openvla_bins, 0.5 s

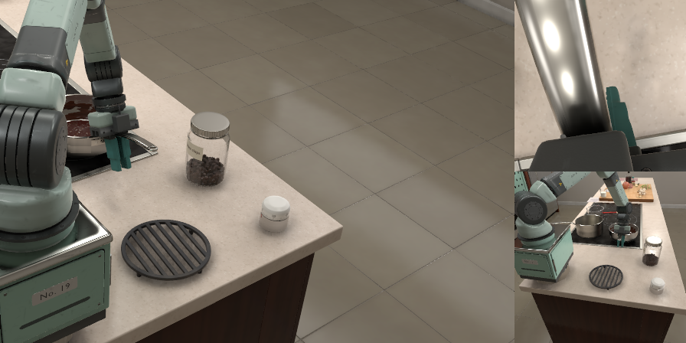R -301 -16 1645, 12 96 25, -76 25 -60, 14. Camera 1003, 13 -82 -56

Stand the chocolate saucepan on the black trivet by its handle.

132 110 115 124 129 124 0
